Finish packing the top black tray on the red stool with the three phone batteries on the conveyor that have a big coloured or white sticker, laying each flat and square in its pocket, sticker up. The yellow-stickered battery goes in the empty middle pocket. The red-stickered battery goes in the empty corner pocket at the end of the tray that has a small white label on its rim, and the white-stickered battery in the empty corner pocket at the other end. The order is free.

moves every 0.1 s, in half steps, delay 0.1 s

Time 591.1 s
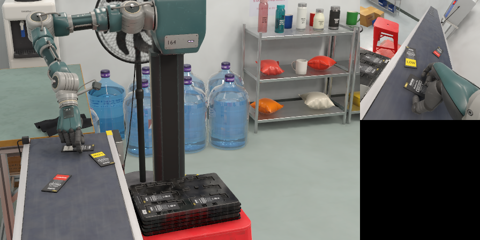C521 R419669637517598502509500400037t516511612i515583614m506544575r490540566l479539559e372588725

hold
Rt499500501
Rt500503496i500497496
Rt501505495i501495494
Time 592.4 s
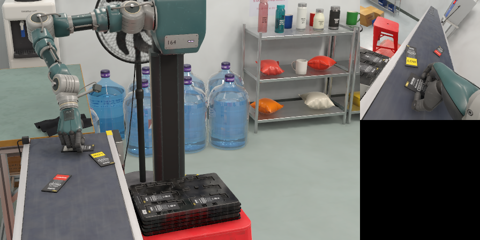C521 R419671636517598502509500400026t516519606i517575607m506544572r490540564l479539558e372588725

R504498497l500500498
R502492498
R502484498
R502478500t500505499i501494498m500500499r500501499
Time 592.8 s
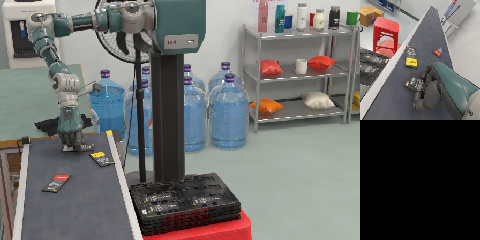C521 R419670636517599502509500400025t516519606i516575608m506544571r490540563l478539556e372588725

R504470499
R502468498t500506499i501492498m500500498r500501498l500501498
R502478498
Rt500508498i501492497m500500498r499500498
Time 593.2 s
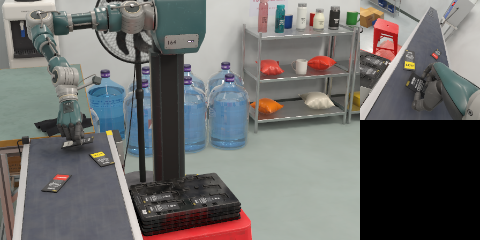C521 R419663636517599502509500400025t516519607i516574608m506544569r490541561l478540555e371586727

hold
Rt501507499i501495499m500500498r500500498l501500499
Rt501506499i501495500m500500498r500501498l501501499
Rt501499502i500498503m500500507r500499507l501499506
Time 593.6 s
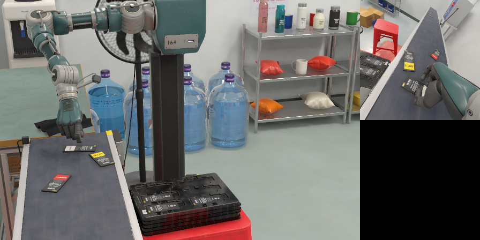C521 R419663636517599502509500400009t517530605i518564605m506544567r490542559l479540554e371586727

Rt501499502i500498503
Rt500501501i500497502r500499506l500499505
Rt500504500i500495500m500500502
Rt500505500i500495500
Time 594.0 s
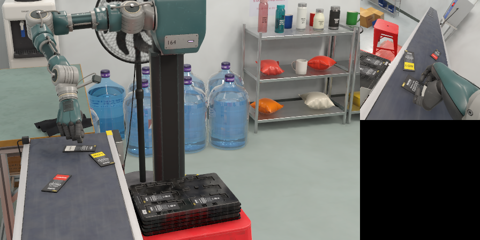C521 R419663636517598502509500400008t518530606i518562608m506544574r490540566l479539560e371586727

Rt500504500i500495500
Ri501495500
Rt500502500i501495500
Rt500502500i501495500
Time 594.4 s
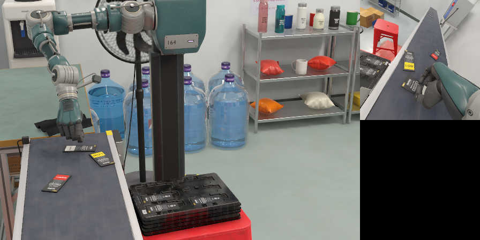C521 R419663636517598502509500400000t518535606i519555608m506543574r490540566l479539560e371586727

Rt500503500i500496500
Rt500498500i499507500
R502498498500504500500t500491501i498514499
R504496497500508500500t499486500i498517499
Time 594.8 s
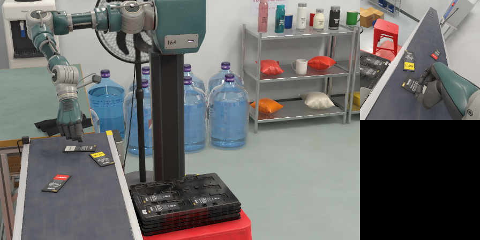C521 R419663636517598502509500400000t518535607i519556608m506543574r490540566l479539560e371586727

R505494497t499484501i498518500
R506494499t497486504i497516505
R504494499t497488506i498512506
R504496497t498493504
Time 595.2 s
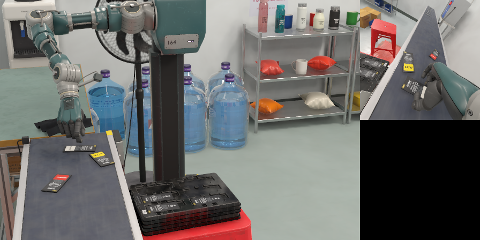C521 R420661636517598501505500400029t516517610i515579611m506543574r490540566l479539560e371586727

R504496497t499496502
R504496497
R504494497t501499500
R505494497t501500500
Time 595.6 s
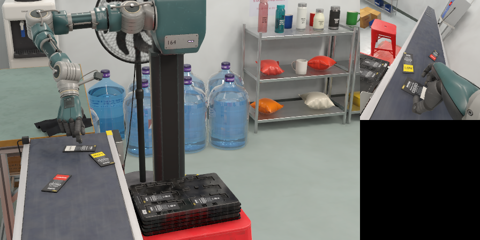C521 R420660636517598501505500400037t514511613i515582614m506543574r490540566l479539560e371585727

R505494497
R504494497
R504494497
R504494499
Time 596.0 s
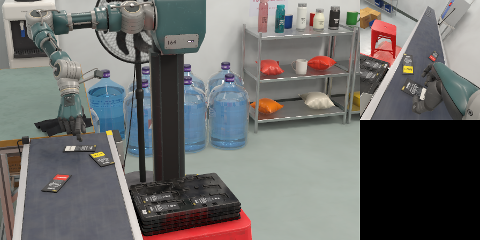C521 R420658636517598501505500400037t515511613i515582614m506543574r490540566l479539560e371585727

hold
hold
hold
R504526497
R504546497
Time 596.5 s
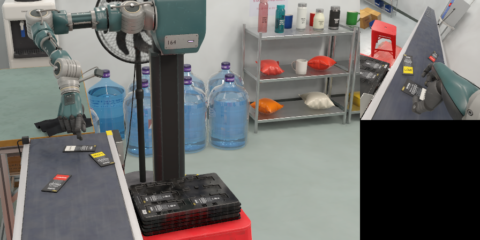C521 R421658636517598501505500400037t515511613i515582614m506543574r490540566l479539560e371585727

R504554499500502500500
R500544500500502500500
R502536500
R502530498
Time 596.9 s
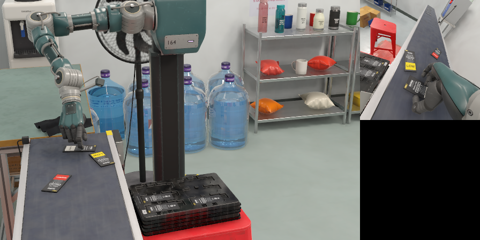C521 R421667636517598501505500400037t515511613i515582614m506543574r490540566l479539560e372588724

R502518498
hold
hold
R502512498t500503496i501497496
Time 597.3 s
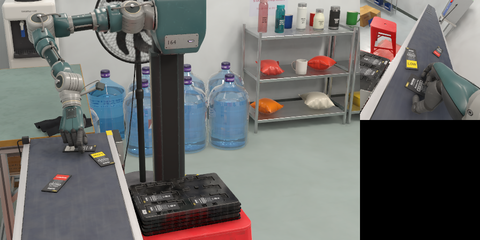C521 R421669636518598501505500400036t516512612i515582613m506543574r490540566l479539560e372588724

R502514498t500505495i501495494
R502516498i501495495
R502512498t500505498i500496498
R502510500t500505500i500496500
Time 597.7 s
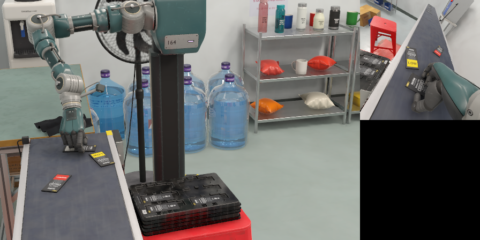C521 R421670636518598501505500400029t516516607i516577608m506543574r490540566l479539560e373589724

R502510500i501495500
R502510500t501505500i500501500
Rt500502499i500498499
Rt500504499i500496498m500500498r500500498l500500498
Ri501495499m500500497r500500497
Rl500500497
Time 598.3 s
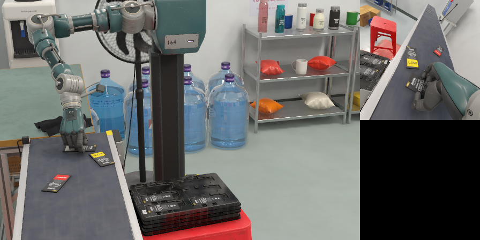C521 R421671636518598501505500400025t517519606i516575607m506543573r490540565l479539559e373589724

Rm500500498r500501498
Rm500500498
R502502498
R502494498
R504486497
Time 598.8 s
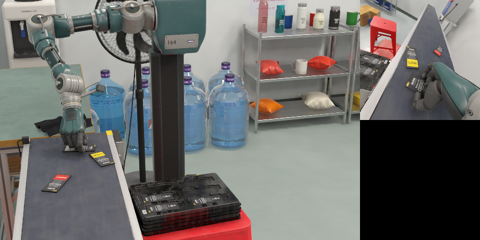C521 R421670636517598501505500400025t517519606i517575607m506543570r490541562l478539556e373589724

R504478499
R502470500t500505499i500494498m500500499r500500499l501501499
R500468498
R502478498t500506499i501493498m500500498r500500498l500501498
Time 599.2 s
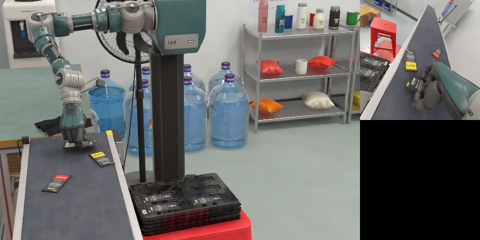C521 R421665636517598501505500400025t517519607i516575608m506544569r490541562l479540556e372588725

hold
Rt500508498i501492498r500500498
hold
R506498501t500509497i501490497m500501498r500501498l500500499
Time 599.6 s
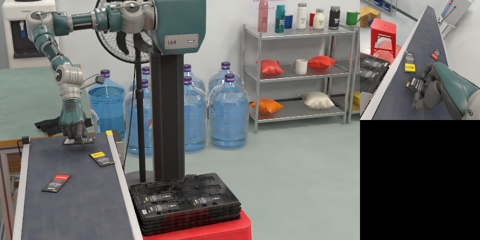C521 R421663636517598501505500400025t516519607i516574608m506543568r490541560l478540554e372587726

R530482506500498500500
R558466515500496502500t500510497i502489496m500501498l501501499
R588466523500494502500
R608476529500492502500t500512497i502487496m500500499r500501499l500501499
